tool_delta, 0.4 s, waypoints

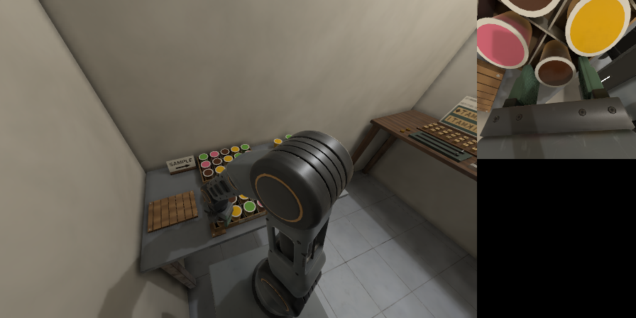R -72 605 291, 0 100 0, 90 0 -43, 59. Camera 662, 0 70 72, 100 0 0

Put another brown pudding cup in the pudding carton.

R500500484500500499535
